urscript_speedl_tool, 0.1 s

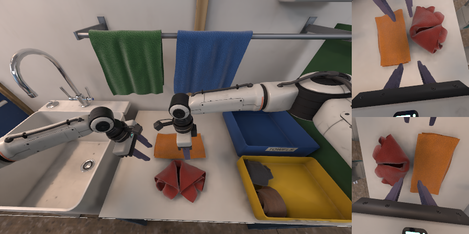R 51 478 262, 14 99 -2, 3 1 100, 50. L -128 492 264, 34 93 10, -3 11 -99, 51. Base. Head 0 45. Camera 1356, 0 71 71, 100 0 0

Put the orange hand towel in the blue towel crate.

speedl(in_tool([-0.058, 0.008, 0.092, -0.31, -0.25, 0.10]), a=5) # right
rq_move(155) # right
speedl(in_tool([0.032, -0.004, 0.071, 0.13, 0.10, 0.03]), a=5) # left
rq_move(154) # left
set_base([0.000, 0.000, 0.00])
set_head([0.00, 0.00])
